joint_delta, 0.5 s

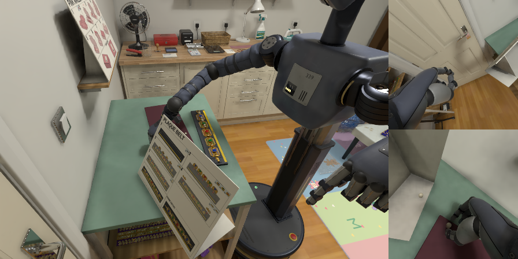R joints 44 48 -63 86 42 -45 46, 606 -262 32, 0 15 -99, 100 0 0, 12, tips 15 28 125, 15 66 126, 7 43 74, -10 40 66, -21 40 59. L joints 68 95 -37 127 91 -83 34, 398 385 414, 0 0 -100, -100 0 0, 0, tips 33 -78 94, 28 -110 121, 5 -40 64, -10 -38 59, -22 -37 55. Torso joints 775. Base. Camera 729 474 718, -31 -72 -62, -93 37 3

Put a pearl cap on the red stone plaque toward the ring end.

R495494499491493508501491t500506500i501493500m500500500r500500499l500500500 L500499500500500500500500t500500500i500501500m500500500r500500500l500500501 B500500500
